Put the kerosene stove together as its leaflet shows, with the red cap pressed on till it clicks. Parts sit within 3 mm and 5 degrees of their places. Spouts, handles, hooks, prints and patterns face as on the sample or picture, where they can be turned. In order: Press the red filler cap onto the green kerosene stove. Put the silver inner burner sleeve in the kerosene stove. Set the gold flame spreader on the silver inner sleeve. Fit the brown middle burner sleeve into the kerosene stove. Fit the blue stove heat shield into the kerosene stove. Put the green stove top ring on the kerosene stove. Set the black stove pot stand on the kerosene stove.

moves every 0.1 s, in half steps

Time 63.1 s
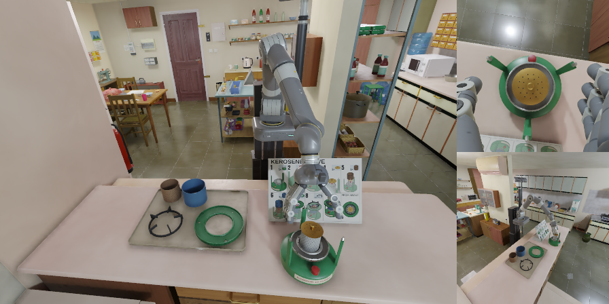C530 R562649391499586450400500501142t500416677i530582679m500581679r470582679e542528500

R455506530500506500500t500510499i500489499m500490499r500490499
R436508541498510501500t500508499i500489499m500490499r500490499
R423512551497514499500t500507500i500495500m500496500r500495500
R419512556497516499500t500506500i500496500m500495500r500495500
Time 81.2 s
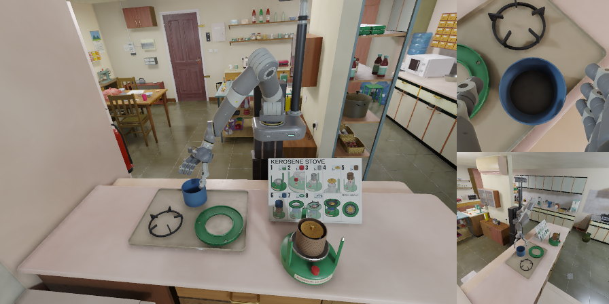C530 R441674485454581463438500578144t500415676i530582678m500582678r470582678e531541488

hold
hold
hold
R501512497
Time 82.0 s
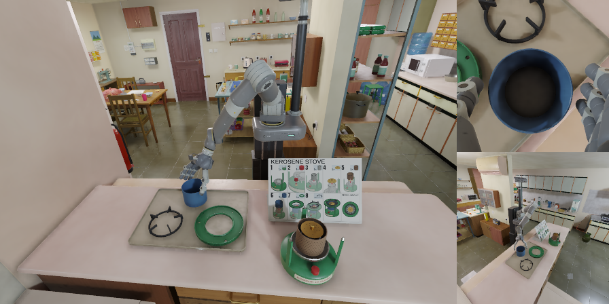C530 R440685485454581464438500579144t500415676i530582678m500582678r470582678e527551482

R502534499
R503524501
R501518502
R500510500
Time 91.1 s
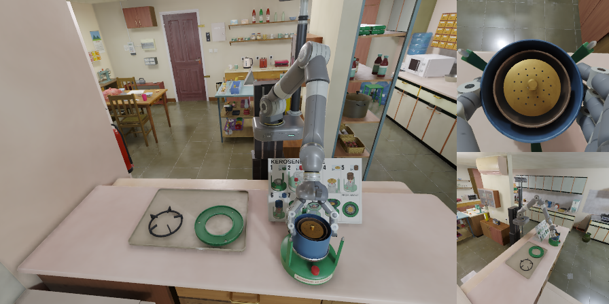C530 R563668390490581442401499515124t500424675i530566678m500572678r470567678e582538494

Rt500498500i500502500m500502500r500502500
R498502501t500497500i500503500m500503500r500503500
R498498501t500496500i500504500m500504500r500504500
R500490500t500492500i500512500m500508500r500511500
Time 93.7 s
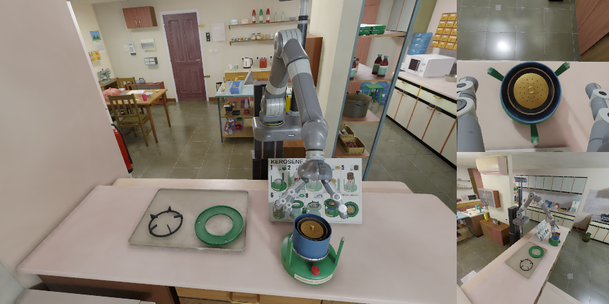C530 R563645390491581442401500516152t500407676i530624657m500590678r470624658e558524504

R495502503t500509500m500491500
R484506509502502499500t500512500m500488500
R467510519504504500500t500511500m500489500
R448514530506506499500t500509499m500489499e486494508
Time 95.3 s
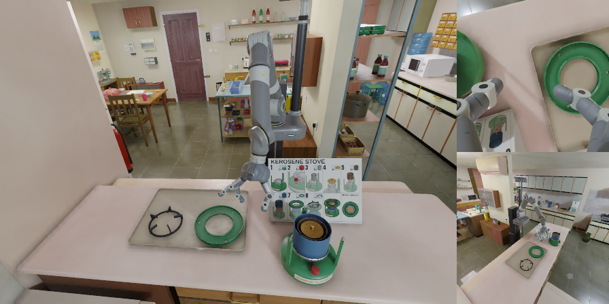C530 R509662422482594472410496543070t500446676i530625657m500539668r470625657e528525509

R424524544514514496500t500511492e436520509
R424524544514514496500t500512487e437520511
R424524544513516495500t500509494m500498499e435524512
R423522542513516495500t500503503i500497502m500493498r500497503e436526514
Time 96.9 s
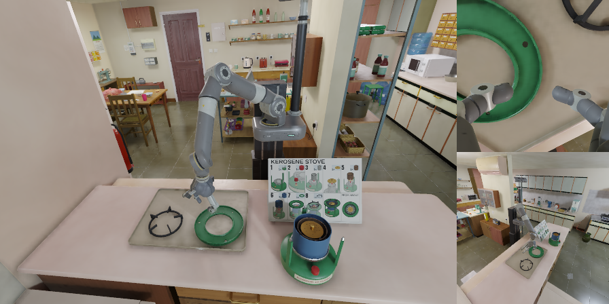C530 R457694453493599507427490568052t500461661i530620661m500537664r470625657e483555514

Ri500503497
Ri500503497
hold
R501506502i500506495
R501518502
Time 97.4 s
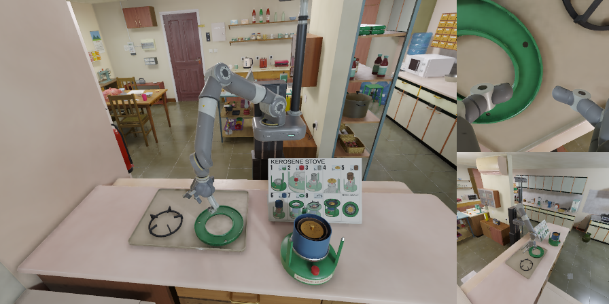C530 R457694453492599507428490568052t500461661i530619662m500537664r470625657e483555514

R503534501i500505496
R503550501503498501500i500503497
R501552502
R500540500
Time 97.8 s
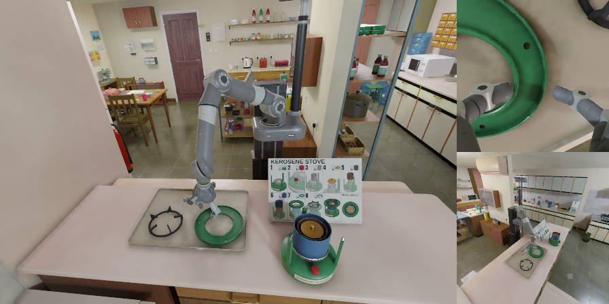C530 R457704453492599508427489567052t500461661i530624658m500537664r470625657e482561510

R500526500
R501520502
R501514502
hold
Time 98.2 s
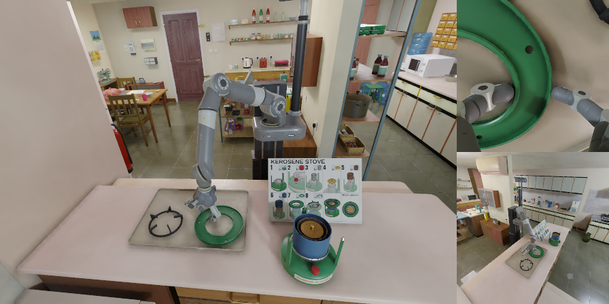C530 R457708453492599507427489567051t500462660i530625657m500537664r470625657e481564509

Rt500498502
hold
hold
R499508503t500505498m500495496
R498510501
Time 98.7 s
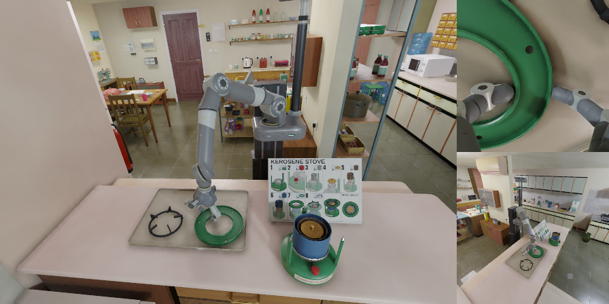C530 R458708453492599507427490567050t500462659i530625657m500536663r470625657e481564509

R498510504m500501500
R498508504t500500501m500498500
Rt500504501i500494505m500490498r500497503
Rt500507500i500493506m500482494r500493506
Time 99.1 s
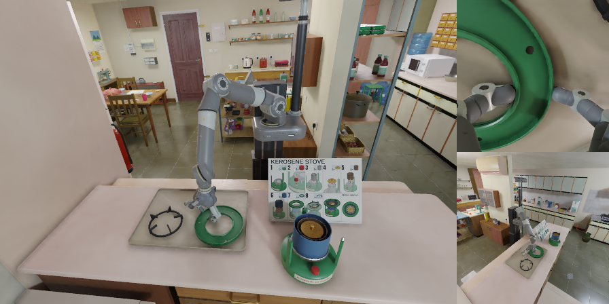C530 R458709453493599507427490567046t500465657i530624658m500534662r470624657e480565509

Rt500509499i500493506m500481493r500490508
Rt500510498i500492506
Ri500492506m500483493r500492506
Ri500492506r500492505
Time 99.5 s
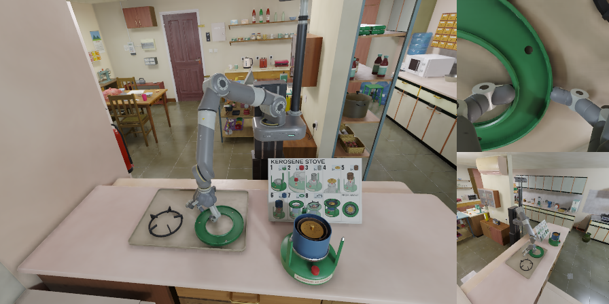C530 R458709453493600507427490568045t500464658i530614666m500533662r470614666e480565509

Ri500492505r500492505
Ri500492505r500492505
R498504504i500492505r500492505
R498494504501500502500i500492504r500492505
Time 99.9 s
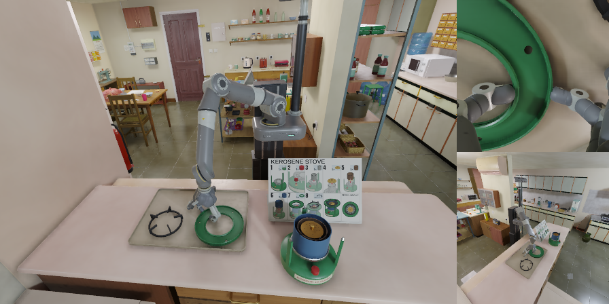C530 R457709453493600507427490568045t500464658i530605672m500533662r470604672e480565510

R498482504500500500500
R498466501496500498500
R500458500493500492500i500496502m500484493r500499500
R500454500491500489500t500513495i500496502m500483492e480484553
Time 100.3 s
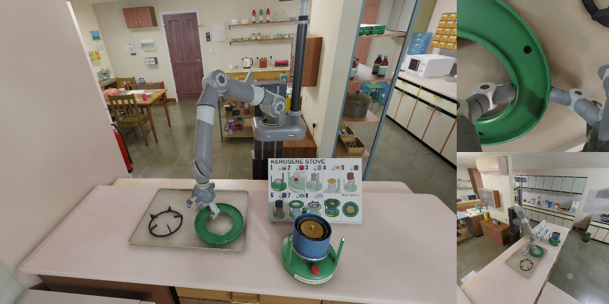C530 R457703453496600503427495568042t500465659i530598675m500530660r470599675e479561515

R500450500490498487500e474490563
R503438498491496489500t500513493m500487495r500498501e480488565
R509424495492492491500e484486565
R516412488494490494500e492482555
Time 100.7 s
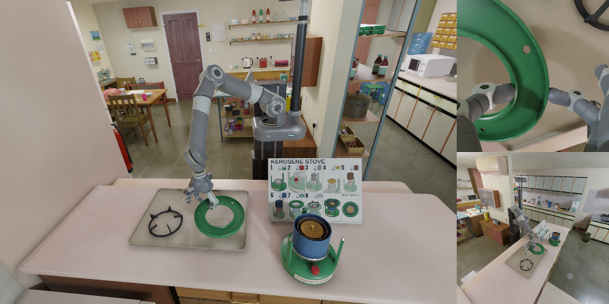C530 R458689452504600497424505565041t500464660i530595676m500529658r470597676e475558529

R521408481498488497500e501478538
R533414474499488498500
R543420466499486498500e513478506
R553426460500484496500m500488497r500499500e507490500
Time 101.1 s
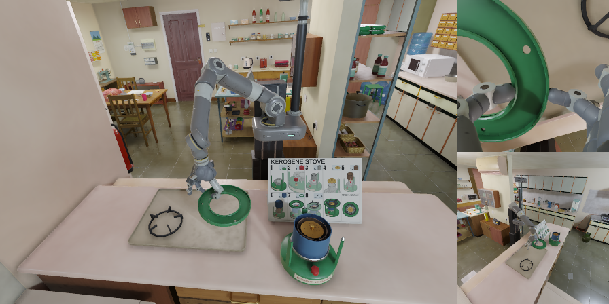C530 R466670447504600497418505557041t500464660i530595676m500529658r470597676e478551533

R556436456501484497500e511490487
R563446450499484498500e514492476
R570454446499484498500e504508475
R572462445499484498500e503512466
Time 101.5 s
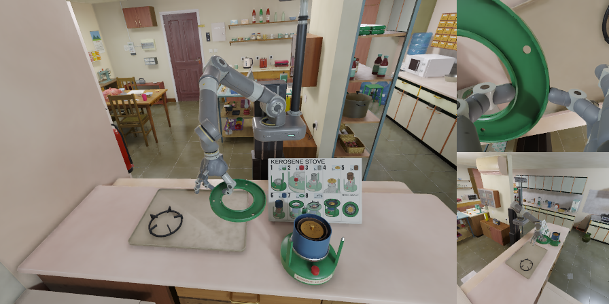C530 R480657436505600498412505547041t500464660i530595676m500529659r470595676e480550529

R572468445499482498500
R576474443498482497500t500514492r500499500
R576478440498484497500
R575482443499484498500
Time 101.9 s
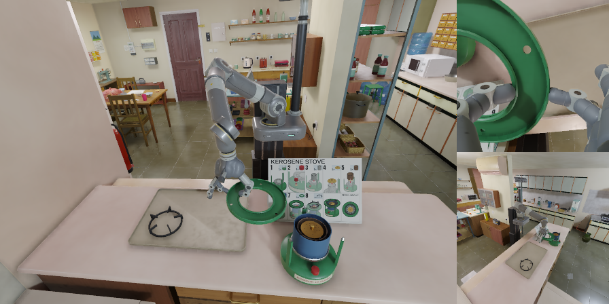C530 R496652423506600498406506534041t500465660i530595676m500529659r470594676e484551518

R575484443499482498500
R577484442499482498500e515528443
R577484442499484498500e513538442
R574486441499486498500e523532440
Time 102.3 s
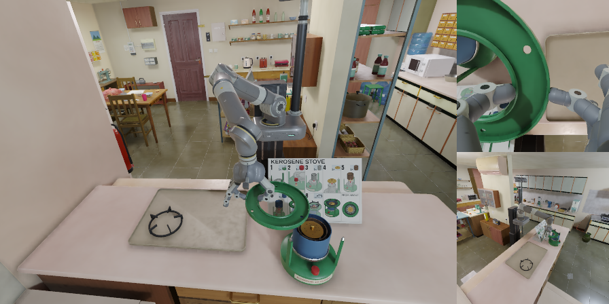C530 R513648410506600499403506522041t500465660i530595676m500530659r470594676e489556505

R575488441499486498500
R579490441498486497500
R578494443498488497500
R568504449499490498500e533542444
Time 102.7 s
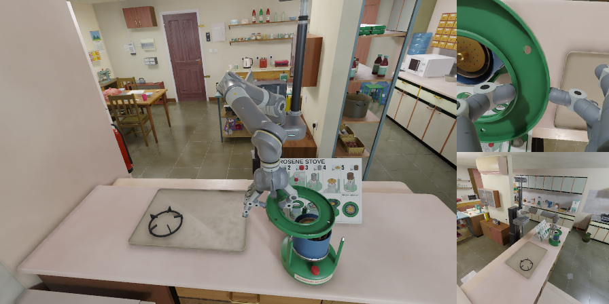C530 R530647397507600500401506511041t500465660i530595676m500530659r470594676e499561491

R557514455497492499500m500488498e524548449
R535520473499494498500
R516518488
R504510500
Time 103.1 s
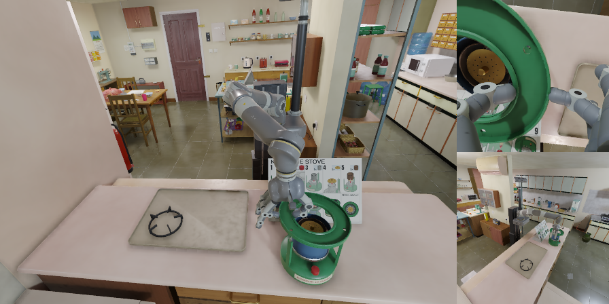C530 R539651390506600501400506507041t500465659i530595676m500530660r470594676e503569482

hold
hold
R500498500
R500500500
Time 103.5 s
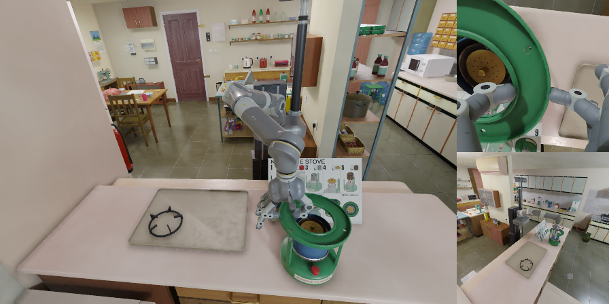C530 R539651390506600500400506507041t500465659i530595676m500530660r470594676e503569483

R503510501498500501500
R505520501498500504500
R507526500499502505500
R503528501500502504500
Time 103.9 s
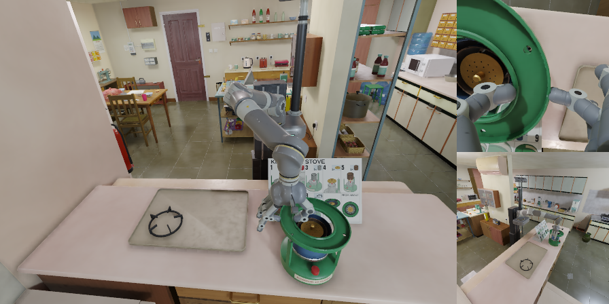C530 R540656390502600499400502508041t500465659i530595676m500530660r470594676e504570482

R501524502t500513491
R500516500
R500512500499500498500
R501514502
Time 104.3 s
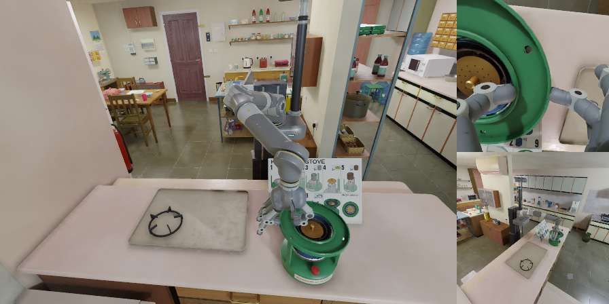C530 R540660390502600500400502508042t500465659i530595676m500531660r470594676e504571481

R501514502
R500510500
R499506498
hold
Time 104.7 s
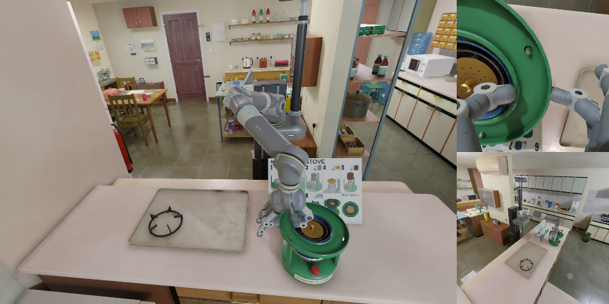C530 R540663390502600499400502508042t500466658i530595676m500531661r470594676e504573481

hold
R500500500500500500500t500510495m500489497
Rt500503498m500496499
Rt500499500m500501500
Rt500498500m500502500
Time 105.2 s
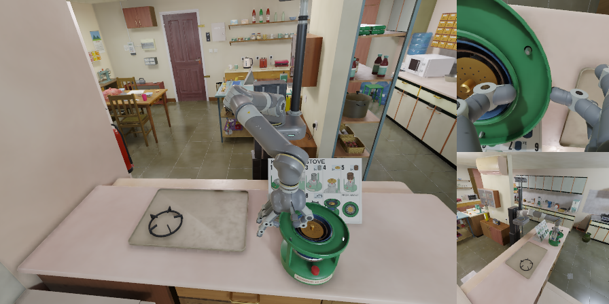C530 R540663390501600499400501508043t500465658i530595676m500532661r470594676e504572481

Rt500496500m500503500
Rt500495501m500504502
Rt500495503i500515492m500504503r500514493
Ri500519489m500502502r500517491
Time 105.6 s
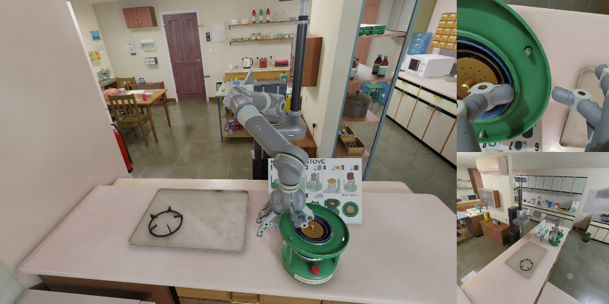C530 R540663390502600499400502508051t500462658i530598675m500536663r470597675e504573481

R500500500t500497503i500519489r500521488
R503500501t500498503i500516489r500517488
R503498501i500511491r500513490
R503492501i500507494r500506495
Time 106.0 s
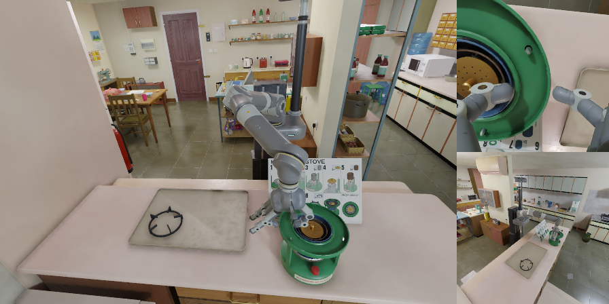C530 R540662390502600499400502508053t500461661i530620661m500537663r470619662e504572481

R500482500t500499500i500505496
R500466500t500501499r500504496
R498458501
R500462500r500502498
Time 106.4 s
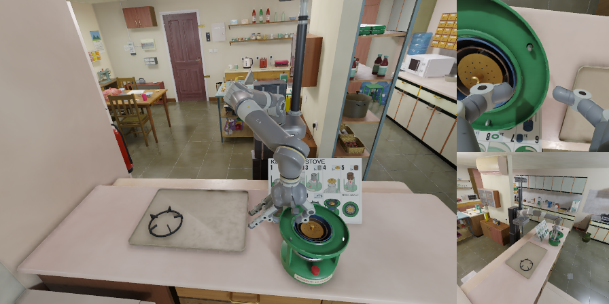C530 R540655390502600499400502508053t500461662i530624658m500537663r470622660e505569482

R500470500r500504496
R500484500
R500496500
Rr500505496
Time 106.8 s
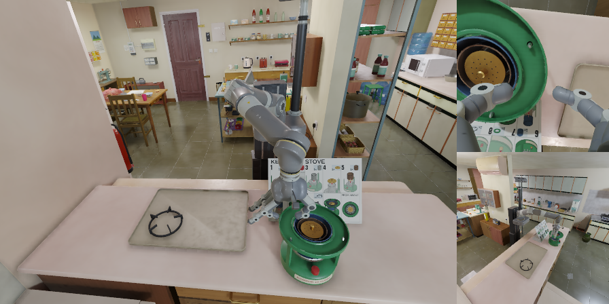C530 R540651390502600499400502508053t500461661i530625657m500537663r470622660e505567482

hold
Rr500503497
Rt500493507m500506506
Rt500477515m500523514
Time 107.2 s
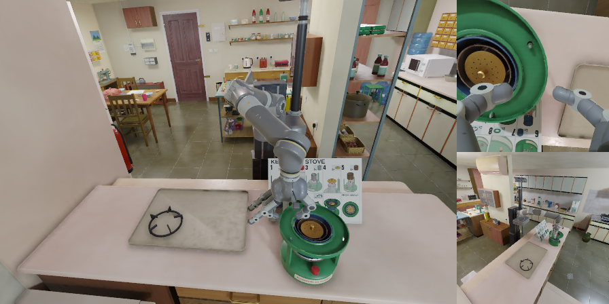C530 R540651390502600499400502508055t500460662i530625657m500538665r470625656e505567482

Rt500460516m500535515
Rt500457509m500540509
Rt500472503
Rt500486499m500518499
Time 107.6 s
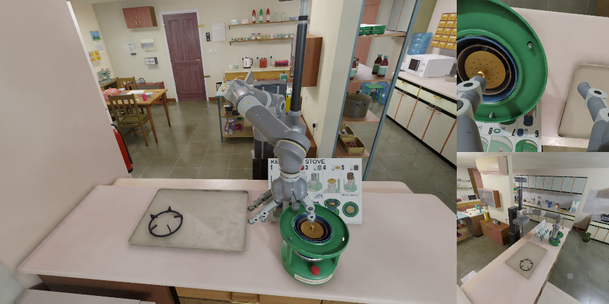C530 R540651390502600499400502508144t500415678i530625657m500582680r470625656e505567482

Rt500492498
Rm500504499
R500498500t500500499m500496500
R497488502t500511499m500488499
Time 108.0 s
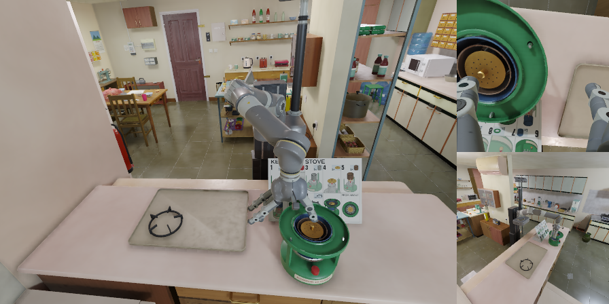C530 R540651390502600499400502508152t500409676i530625657m500589679r470625656e505567482

R487476505498500501500
R463474516496502500500t500510499m500490499
R437480527494504501500t500508499m500488500e453482546
R414494535492504502500t500507500m500487500
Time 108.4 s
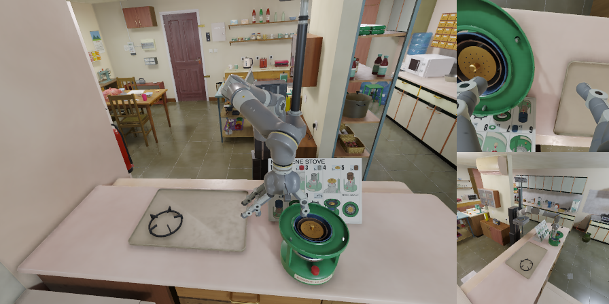C530 R532647393501600496400501509129t500422676i530625657m500574678r470625656e500563488

R405510539491504501500t500507500m500488500
R403520540491506501500t500507500m500488500
R406524540489506502500t500507500m500487500
R406528540489506502500t500508499m500488500
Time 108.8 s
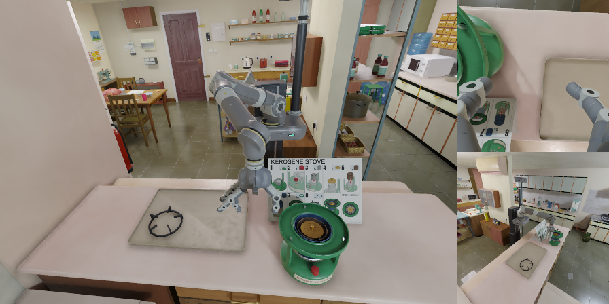C530 R511650402499599488401501513105t500430676i530625657m500558678r470625656e486561503

R406530540489506502500t500508499m500488500e446514570
R406530540488506503500t500509500m500488500
R405528539488506503500t500509500m500488500
R407528539488506503500t500510500m500495500
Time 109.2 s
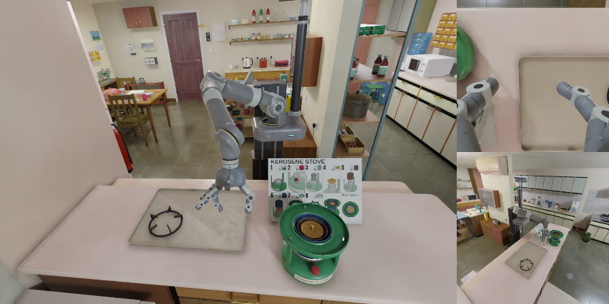C530 R489657411497598479401501517081t500439676i530625657m500544678r470625656e475564519

R407530539486506504500t500510500m500495500
R406528540486508504500t500510500m500496500e463524572
R406528540486508504500t500512500e465530571
R407530539486506504500t500512500e470530568
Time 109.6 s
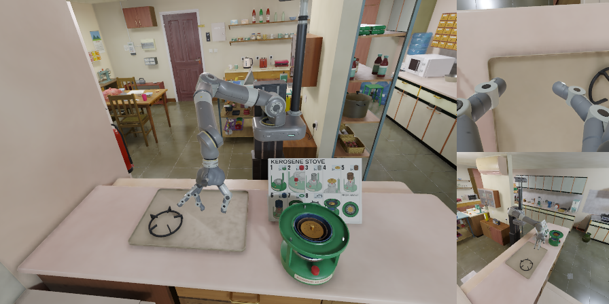C530 R468663419494595469402501522065t500450676i530625657m500539678r470625656e467569535

R407530539486508504500t500501500m500496500r500499501e475530565
R407530539487508505500t500506499i500497503m500487498r500495504e479534563
R406530540487506505500t500501500i500500499m500499500r500500501
R406528540486506504500t500509499i500498501m500492498r500498502
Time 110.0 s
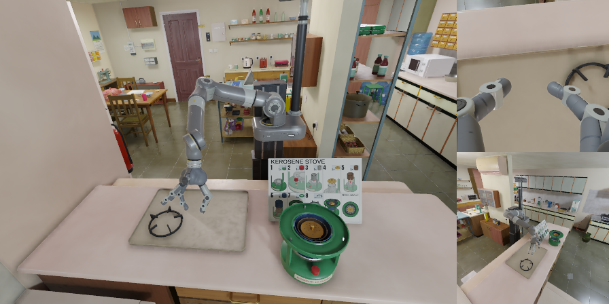C530 R447670428489591460404500527051t500457676i530623659m500531677r470622659e462577549

R406528540487508505500t500503500i500502498m500507501r500502498
R406530540489508504500e488546551
R407530539489506504500e489550550
R406530540489506504500e492552546
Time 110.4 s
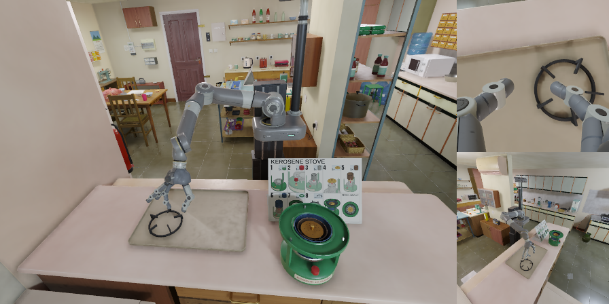C530 R426677437485587453405500531053t500460675i530625656m500537678r470624657e459587561

R407528539489506504500e494554542
R406528538490506506500r500501500e496554533
R408528537490506506500e497556527
R417526536491506505500
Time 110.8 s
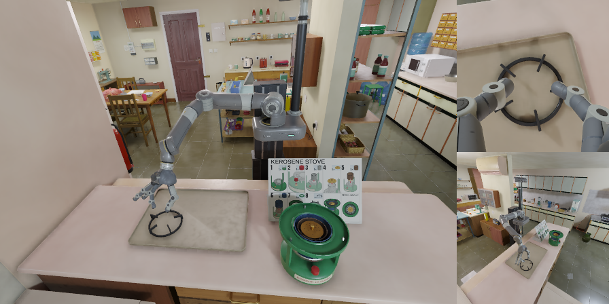C530 R404683445480582447406500535054t500460675i530625656m500538678r470625656e458600569

R430522531495504503500
R452514521497502502500
R471508510497502502500
R487504505
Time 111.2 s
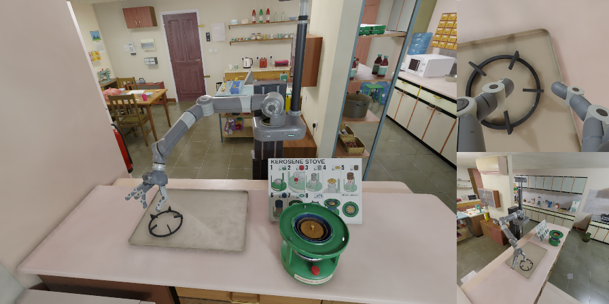C530 R393687450478580444407500537054t500460675i530625656m500538678r470625657e458607571

hold
R502500499
hold
hold
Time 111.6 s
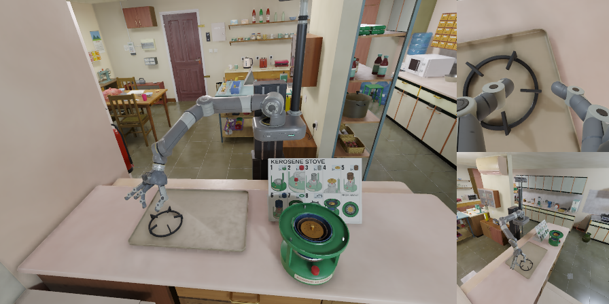C530 R392687450477580444407500537054t500460675i530625656m500538678r470625657e458607571

hold
R503510501
R503524501500502500500
R503540501
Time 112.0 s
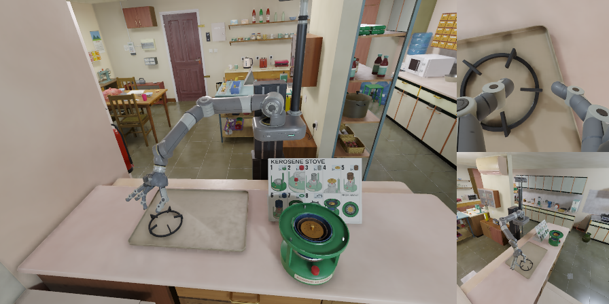C530 R393690451477580445407500538054t500460675i530625656m500538678r470625657e458608570

R502550499
R501546502
R501532502
R500522500
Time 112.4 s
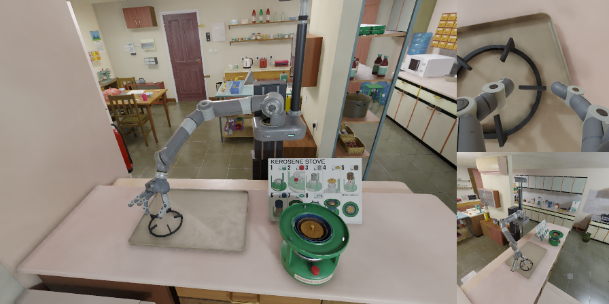C530 R393699451477580444408500538054t500460675i530625656m500538678r470625657e458613569

R500516500
R500510500
hold
hold
hold
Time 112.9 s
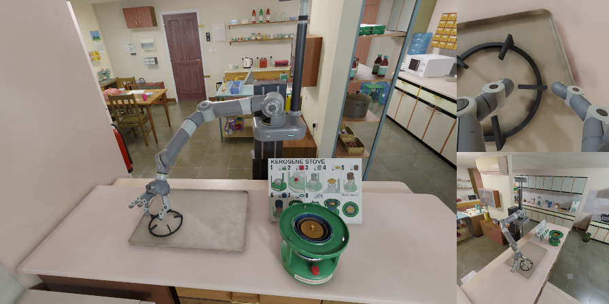C530 R393701451477580445408500538054t500460675i530625656m500538678r470625657e458615569

R500500500t500504500m500495500
R500502500
Rt500504500m500495500
Rt500504500m500495500
Rt500504500m500495500
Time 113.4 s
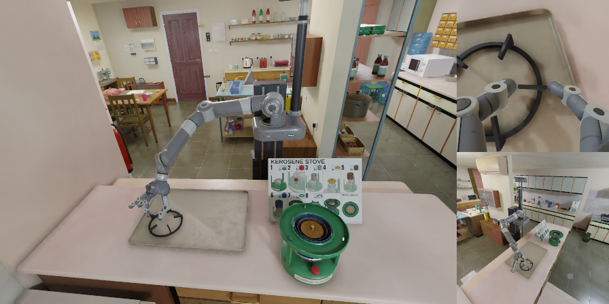C530 R393702451477580445408500538044t500464675i530625656m500532678r470625657e458615569

Rt500504500m500495500
Rt500504500m500495500
Ri500499501m500493498
Rt500513496i500494505m500478492r500496503
Rt500523492i500493506m500465485r500493506
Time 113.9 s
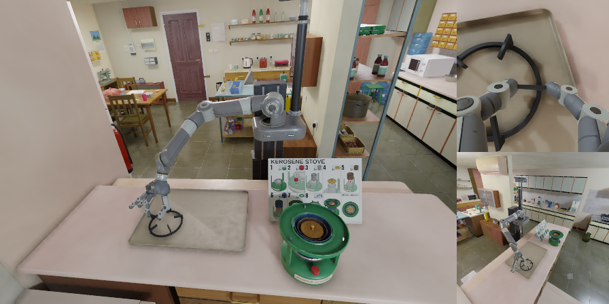C530 R393702451477580445408500538037t500467676i530622659m500527677r470622659e458615569

Rt500526490i500493506m500462482r500493506
Rt500527491i500492506m500462483r500492506
Ri500492506r500492506
Rt500526491i500492506r500492506
